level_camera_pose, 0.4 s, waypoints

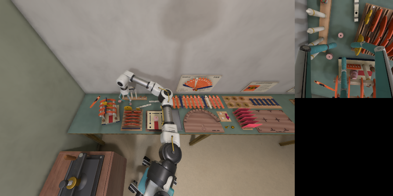R -208 831 591, -4 100 7, -29 6 -95, 48, tips 0 -30 199, 26 15 200, -26 15 200. Base. Head -59 53. Camera 964, 0 80 60, 100 0 0
R448708398496600507471506405048t500500500i500500500m500500500 B500500500 E500500

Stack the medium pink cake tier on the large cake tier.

R426708410495600507485506401048 E501500
